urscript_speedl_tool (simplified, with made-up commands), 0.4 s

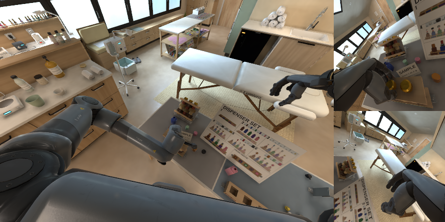R 464 332 323, 0 100 1, 8 0 100, 40, tips 16 19 124, 26 75 124, 6 75 125, -13 40 67. L 58 621 277, 1 100 1, -11 1 -99, 33, tips 17 -23 123, 26 -72 124, 6 -72 124, -13 -40 67. Base. Camera 1649, 0 79 61, 100 0 0

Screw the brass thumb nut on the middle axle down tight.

right: speedl(in_tool([0.000, 0.000, 0.000, 0.00, 0.00, 0.00]), a=5)
right: rq_move(148)
right: set_thumb([0.000, 0.000, 0.000])
right: set_index([0.000, 0.000, 0.000])
right: set_middle([0.000, 0.000, 0.000])
right: set_ring([0.000, 0.000, 0.000])
left: speedl(in_tool([0.001, -0.001, 0.000, 0.00, 0.00, 0.00]), a=5)
left: rq_move(167)
left: set_thumb([0.000, 0.000, 0.000])
left: set_index([0.000, 0.000, 0.000])
left: set_middle([0.000, 0.000, 0.000])
left: set_ring([0.000, 0.000, 0.000])
set_base([0.000, 0.000, 0.000])
